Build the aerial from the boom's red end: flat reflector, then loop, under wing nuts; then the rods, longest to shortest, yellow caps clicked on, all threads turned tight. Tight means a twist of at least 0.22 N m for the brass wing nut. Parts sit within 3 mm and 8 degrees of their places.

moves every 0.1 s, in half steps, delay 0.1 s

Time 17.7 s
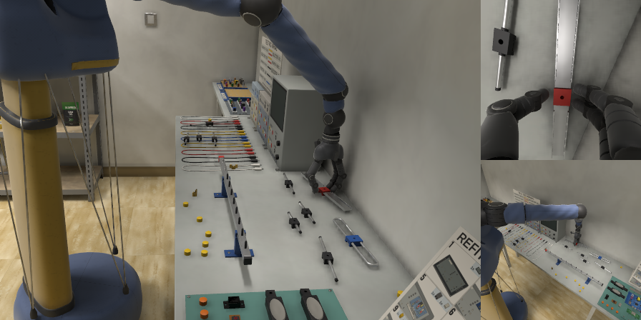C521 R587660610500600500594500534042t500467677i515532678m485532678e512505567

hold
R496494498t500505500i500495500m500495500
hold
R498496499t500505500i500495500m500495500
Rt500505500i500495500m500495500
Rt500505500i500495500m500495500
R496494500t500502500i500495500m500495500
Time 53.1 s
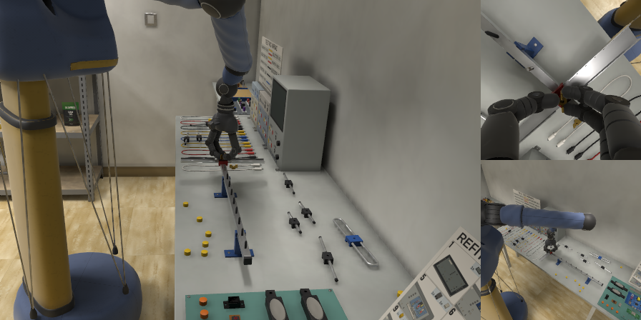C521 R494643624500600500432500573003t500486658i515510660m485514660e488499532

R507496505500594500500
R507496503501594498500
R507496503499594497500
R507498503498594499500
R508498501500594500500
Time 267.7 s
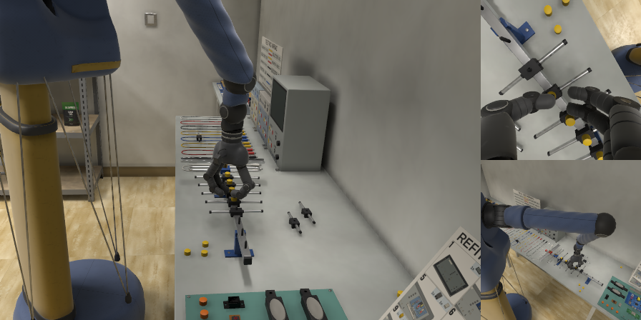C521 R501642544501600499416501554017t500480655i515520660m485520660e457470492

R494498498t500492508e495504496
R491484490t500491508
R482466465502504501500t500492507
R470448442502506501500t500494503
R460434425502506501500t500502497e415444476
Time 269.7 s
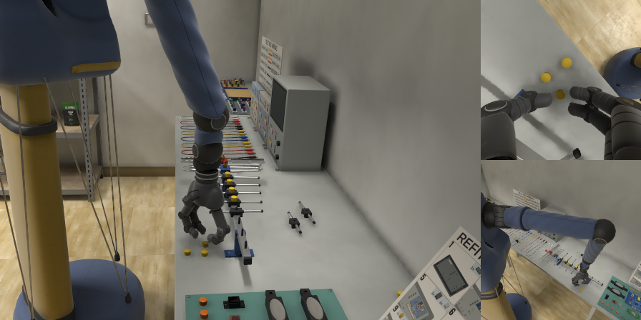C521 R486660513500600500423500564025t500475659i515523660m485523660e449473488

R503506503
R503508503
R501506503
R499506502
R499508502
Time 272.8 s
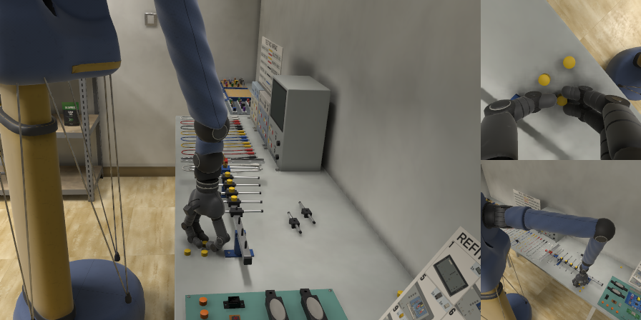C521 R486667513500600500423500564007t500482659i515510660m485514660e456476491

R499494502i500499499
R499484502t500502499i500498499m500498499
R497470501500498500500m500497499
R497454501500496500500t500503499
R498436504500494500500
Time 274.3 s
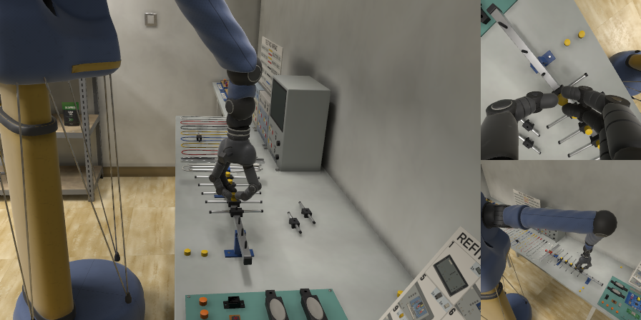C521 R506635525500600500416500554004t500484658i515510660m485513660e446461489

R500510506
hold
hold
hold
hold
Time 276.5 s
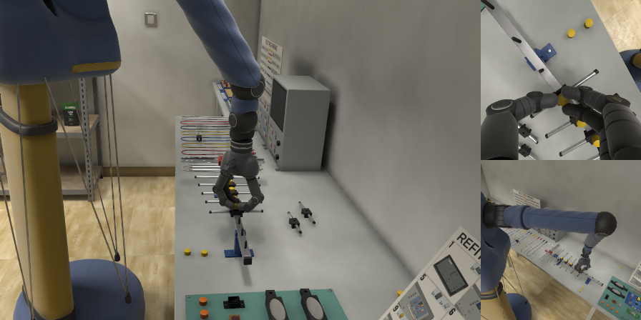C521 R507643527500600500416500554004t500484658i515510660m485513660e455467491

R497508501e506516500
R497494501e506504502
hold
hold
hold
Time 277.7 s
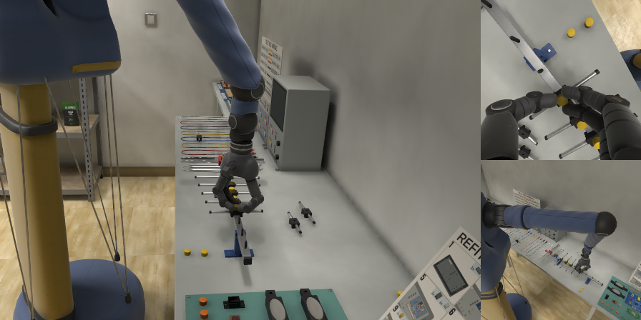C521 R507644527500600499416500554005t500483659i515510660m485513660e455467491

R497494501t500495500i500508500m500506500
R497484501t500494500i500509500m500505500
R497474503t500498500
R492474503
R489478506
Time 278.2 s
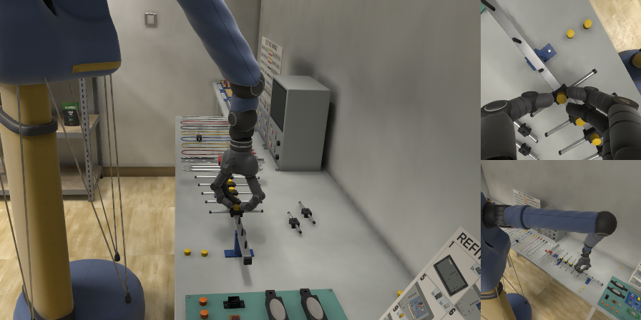C521 R507641527500600500416500554020t500477658i515519660m485520660e454465491

R485488511
R479498513
R482506512
R489510506
R495514502
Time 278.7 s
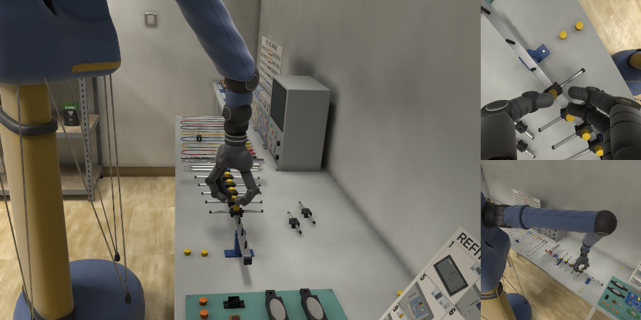C521 R503640530500600500416500554020t500478658i515521660m485520660e452464491

R497514501
R497514501t500500501
R497516501
Rt500499504
hold
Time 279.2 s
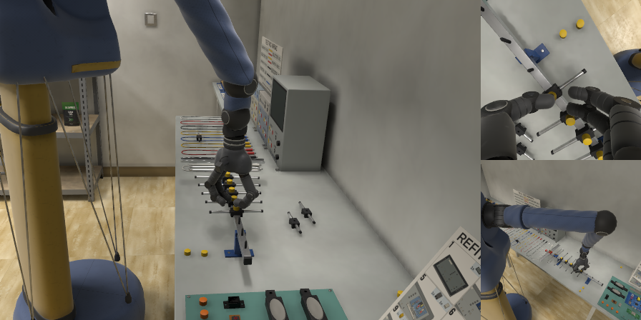C521 R503642529501600499416501554018t500479655i515521660m485520660e454465491

R494512504t500498506
hold
Rt500497507
R494514504t500497507
R494518504t500496508e514520503
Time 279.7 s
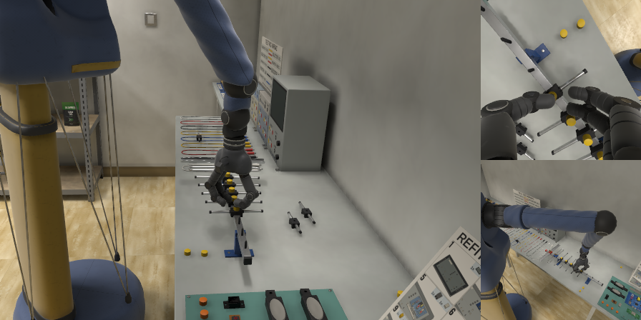C521 R503642529502600499416502554018t500480656i515521660m485520660e454465491

hold
Rt500495509
Rt500494509
hold
R494518504t500493509
R494510504
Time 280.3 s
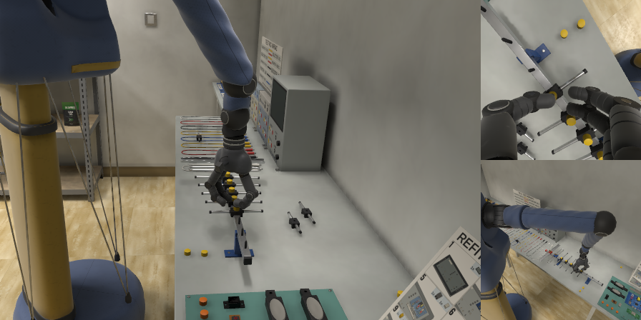C521 R503642529502600498416503554018t500480657i515521660m485520660e453465491

R494498504t500492509
R495478502
R497458501503500503500t500493506
R498454504t500499500
R497460503t500504495e480488492
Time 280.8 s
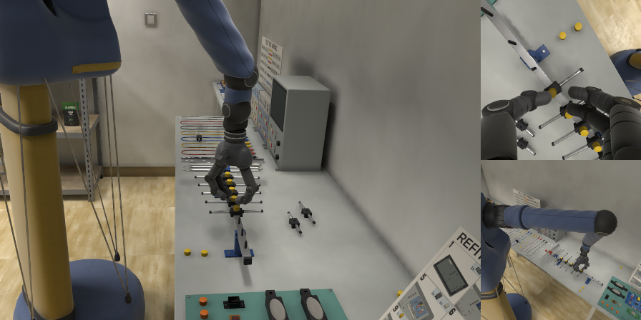C521 R503636529500600500416500554025t500473666i515521660m485520660e450462490

R497478503t500505494
hold
hold
Rt500501499
Rt500500499m500501500
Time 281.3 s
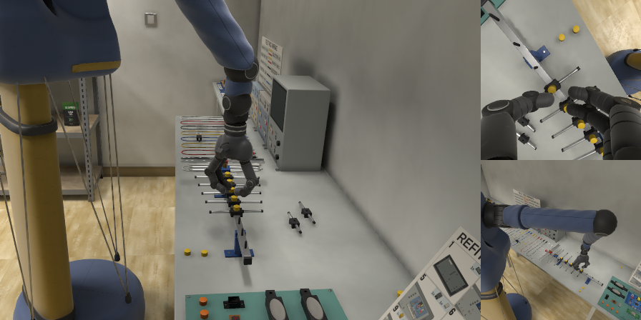C521 R502632530500600500416500554020t500478659i515521660m485520660e447460489

R497496501t500492507i500508507m500508507
Rt500470519i500529518m500530518
Rt500449519i500547519m500547519
Rt500447510i500553510m500553510
Rt500465500i500536501m500536501
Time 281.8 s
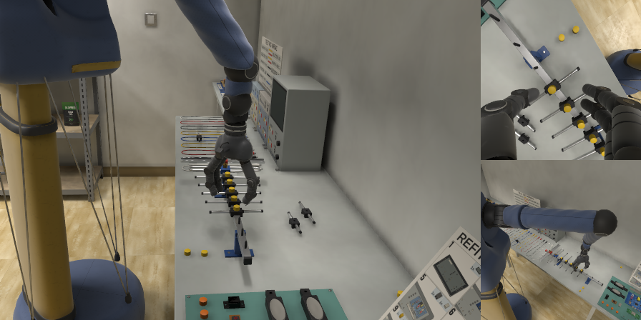C521 R502632530500600500416500554097t500438680i515558680m485559680e447460489

Rt500481497i500518498m500518498
Rt500490497i500511497m500511497
Rt500494498i500507498m500507498
Rt500497499i500505499
R499496502t500504500i500496500m500496500
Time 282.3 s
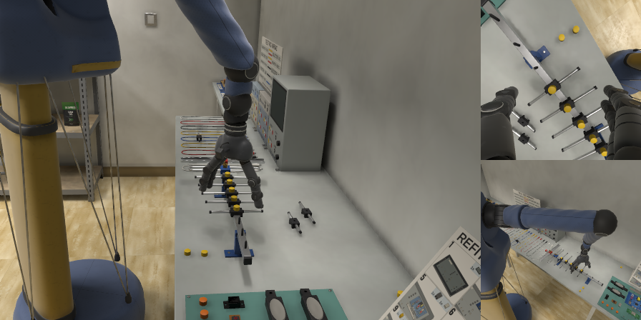C521 R502632530500600500416500554152t500409677i515589678m485590678e447460489

R499486502500498500500t500513500i500487500m500488500
R502478505500496500500m500488500
R520476515500492500500t500510500i500489500m500489500
R539480525500486500500t500507500i500488500m500489500
R555494534500480500500t500506500i500488500m500489500
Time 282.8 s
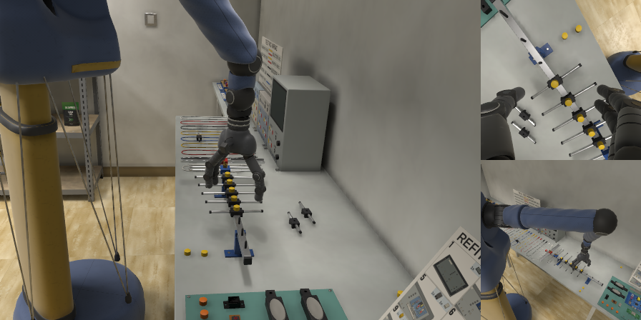C521 R506628532500600500413500550128t500423677i515574678m485575678e446459489

R566506540500474500500t500506500i500489500m500489500e555536518
R572516545500472500500t500507500i500488500m500489500e563548521
R578520547498472499500t500507500i500488500m500489500e567550526
R578522547498472499500t500508500i500488500m500489500
R578522547500472500500t500509500i500488500m500489500
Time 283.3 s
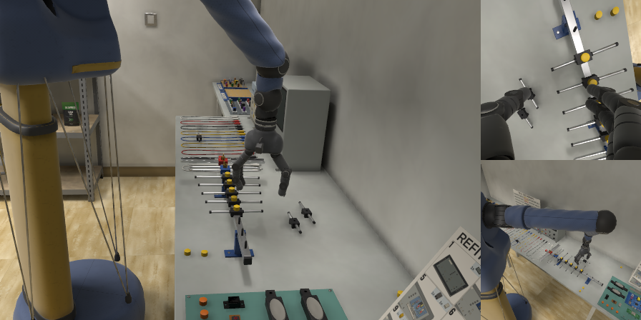C521 R526632543500600500404500526100t500434677i515555678m485557678e460468494

R578522547501472498500t500509500i500488500m500488500
R578522547501470498500t500509500i500488500m500488500
R576524546499472497500t500509500i500488500m500488500
R576524546499472497500t500509500i500488500m500488500
R573526543498472499500t500511500i500488500m500488500
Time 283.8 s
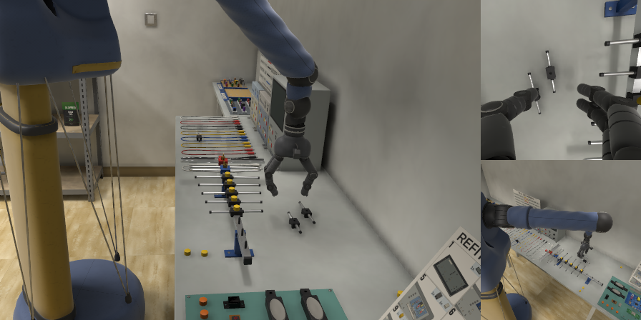C521 R548639556500600501400500499068t500448677i515537678m485539678e478481504

R568528541500476500500t500512500i500495500m500489500
R558534537501482498500t500512500i500495500m500494500
R547538528499486497500t500513500m500496500
R525534517i500499500m500499500
R508528508t500506498i500493499m500494499
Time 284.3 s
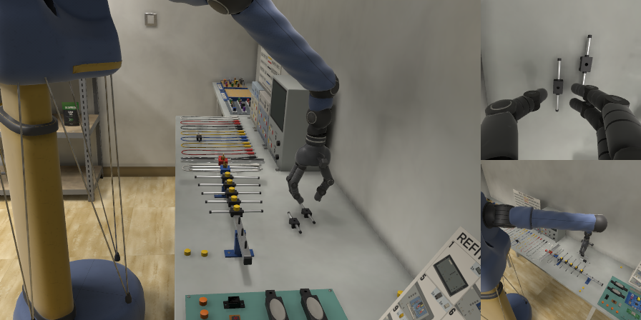C521 R565649565499600500402499480038t500466677i515527678m485527678e492495515

R500514500t500504500i500499500m500499500
Rt500506499i500496499m500496499
Rt500512497i500493498m500493498
R496498500t500501500i500502500m500502500
Ri500504501m500504501
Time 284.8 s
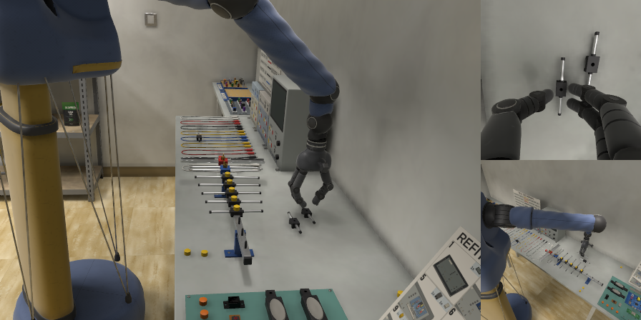C521 R566652566500600500402500480021t500477675i515521677m485521677e493498517

R496506500
R496514498
R496526498
R498534499
R497528501
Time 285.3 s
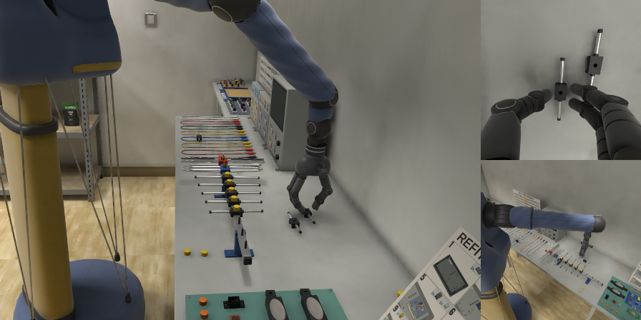C521 R565657565500600500402500480030t500473676i515526678m485526678e495500519

R497516501
hold
R497498501
hold
hold
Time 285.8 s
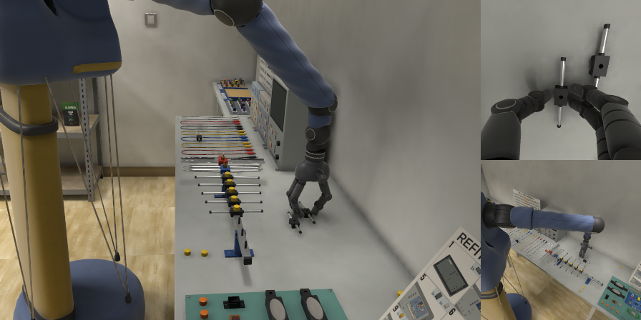C521 R565661566500600500402500480030t500473676i515526678m485526678e496502520

hold
hold
R496496500
R494494500
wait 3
R498498499t500505500i500495500m500495500
hold
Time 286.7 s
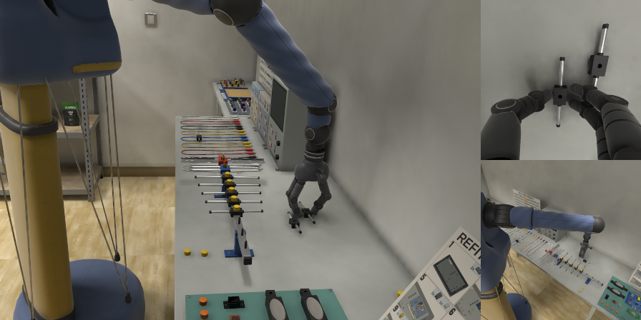C521 R565661565500600500402500480030t500473676i515526678m485526678e496502520

R498496499t500505500i500495500m500495500
Rt500505500i500495500m500495500
Rt500501500i500499500m500499500
R497494501t500509496i500493497m500493497
R496484500500504500500t500518492i500486494m500486494
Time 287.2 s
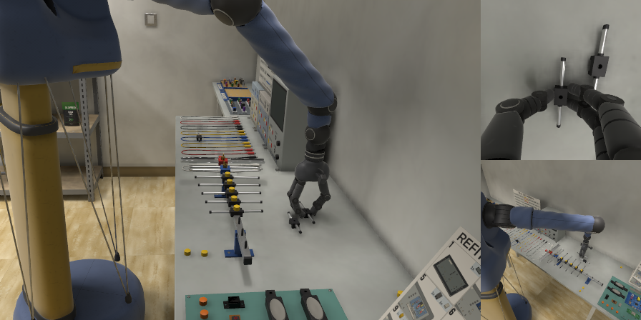C521 R565661565500600500402500480021t500477677i515521679m485521679e496502520

R494468500500508500500t500524489i500481492m500481492
R485448489501522498500
R471434475500540500500m500481493
R451432456500554500500t500523490
R433438442500564500500e449444451
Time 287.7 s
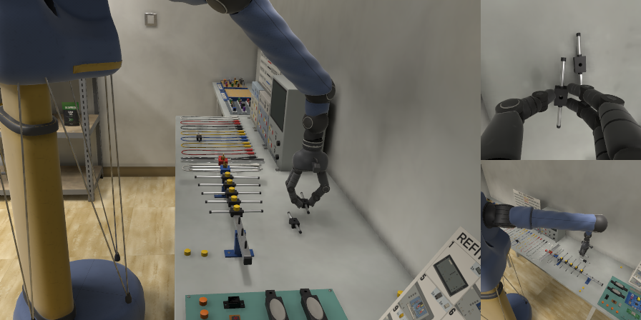C521 R561649561500600500400500503017t500479676i515520677m485520678e491495515

R421450429500568500500e441446450
R418462425500568500500
R417466423500568500500
R415468422499568502500
R416468425499566502500e432454461
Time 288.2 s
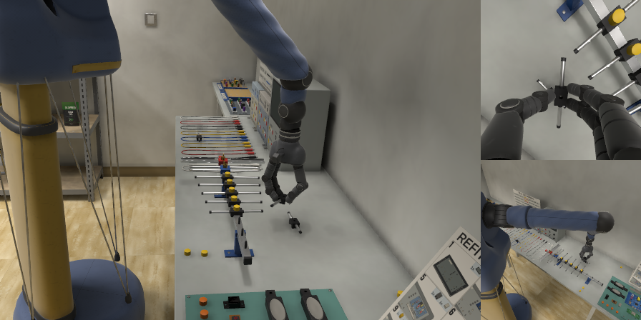C521 R540638541501600499423501563017t500480676i515520677m485520678e473477501

R415468424500566500500
R416468425502566501500
R415472422502564501500
R420484426500552500500e436472476
R431498437499538502500e448486479
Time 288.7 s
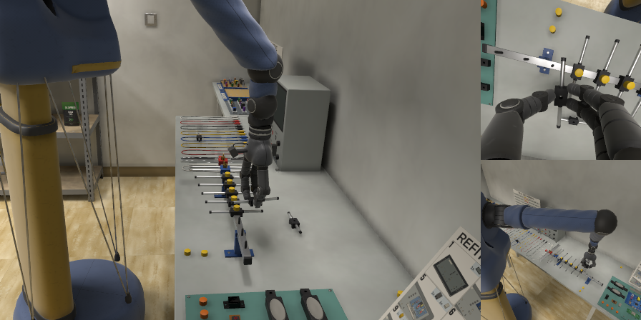C521 R517631520501600500474501597017t500480676i515520677m485520678e452463491

R454514459499520502500e483500493
R481526483500506500500e512512503
R496520498
hold
hold
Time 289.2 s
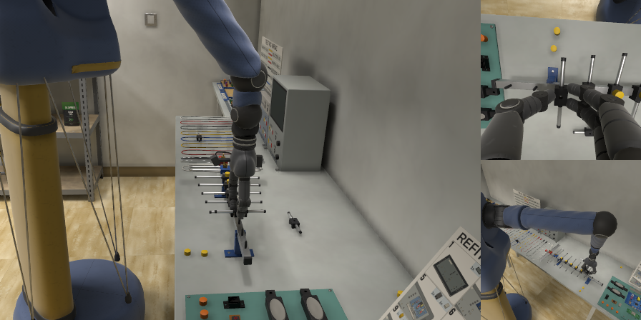C521 R509635512500600500487500599017t500480676i515520677m485520678e445461488

hold
hold
hold
hold
hold
R499498502
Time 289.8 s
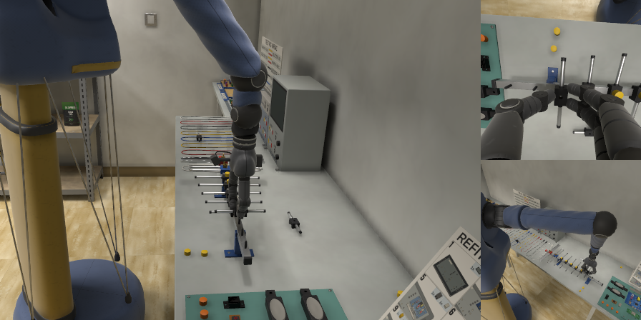C521 R509635512500600500487500599017t500480676i515520677m485520678e445461488

hold
hold
hold
R497500503500502500500
R494504504
R496508505
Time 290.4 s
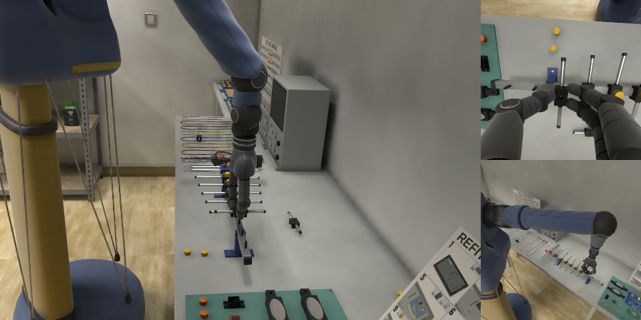C521 R508636512500600500488500599017t500480676i515520677m485520678e446461488

R497508503
R497508501
R499508502
R499508502
R499506502
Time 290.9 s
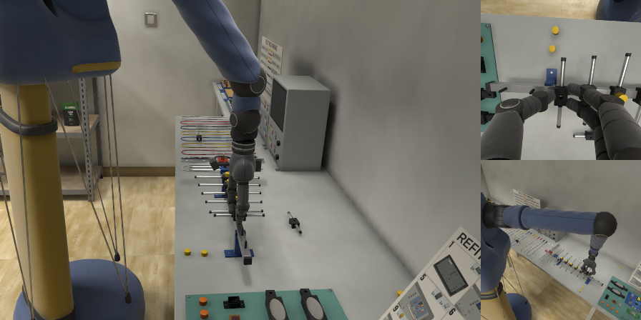C521 R508639513500600500488500599017t500480676i515520677m485520678e447463489

R499506502
R497508501
R497508501
R497506501
R497504501
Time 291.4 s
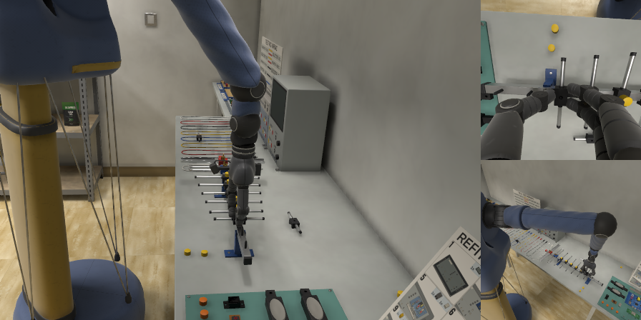C521 R508642513500600500488500599017t500480676i515520677m485520678e449464489

hold
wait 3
Rt500514495i500489496m500488496
R497498501t500502499i500498499m500498499
Rt500499500i500501500m500501500
Rt500498500i500502500m500502500
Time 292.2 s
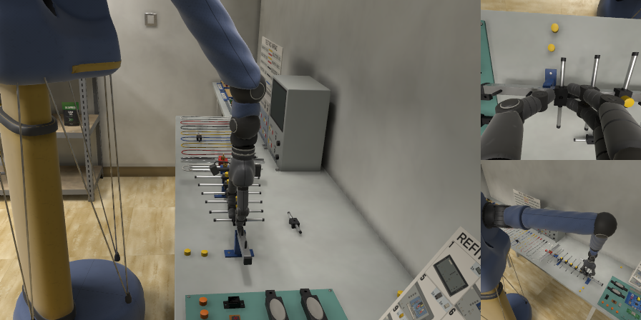C521 R508642513500600500488500599020t500478676i515521678m485521678e450465489

Rt500497500i500503500m500503500
R499496502500502500500t500496500i500504500m500505500
R501482503500506500500t500496500i500504500m500506500
R504466506500516500500m500503500
R520452519500538500500t500498500e484506491
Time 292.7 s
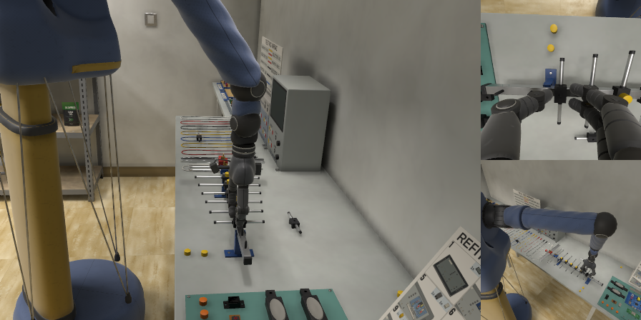C521 R508640513500600500491500600030t500473676i515526678m485527678e449464489

R543448537500560500500
R570468557500572500500
R588492571499578502500
R599510580499580502500e581568529
R599520580500580500500e583570534
